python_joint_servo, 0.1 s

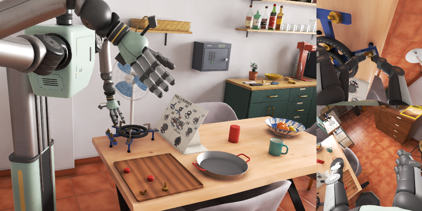R joints 52 103 -16 131 -66 4 -131, 497 -410 642, 79 9 -60, -4 -98 -19, 126, tips 0 -75 145, 23 74 147, 0 74 147, -23 74 147. L joints 21 103 -109 97 10 13 32, 120 617 102, 22 -12 -97, -55 81 -22, 16, tips 0 18 145, 23 -101 131, 0 -16 147, -23 -102 129. Torso joints 886. Base. Camera 538 -1171 789, -7 95 -29, 99 10 6
right.servo_j([0.916, 1.802, -0.272, 2.283, -1.156, 0.068, -2.281])
right.gripper.move(0.126)
right.move_thumb(0.000, -0.075, 0.145)
right.move_index(0.023, 0.074, 0.147)
right.move_middle(0.000, 0.074, 0.147)
right.move_ring(-0.023, 0.074, 0.147)
left.servo_j([0.368, 1.790, -1.902, 1.691, 0.170, 0.219, 0.567])
left.gripper.move(0.016)
left.move_thumb(0.000, 0.018, 0.145)
left.move_index(0.023, -0.101, 0.131)
left.move_middle(0.000, -0.016, 0.147)
left.move_ring(-0.023, -0.102, 0.129)
torso.move(0.886)
base.move(0.000, 0.000, 0.000)

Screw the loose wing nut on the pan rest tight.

right.servo_j([0.915, 1.801, -0.270, 2.283, -1.157, 0.068, -2.281])
left.servo_j([0.318, 1.787, -1.863, 1.691, 0.180, 0.218, 0.100])
left.gripper.move(0.014)
left.move_thumb(0.000, 0.017, 0.145)
left.move_index(0.023, -0.103, 0.128)
left.move_middle(0.000, -0.015, 0.147)
left.move_ring(-0.023, -0.103, 0.129)
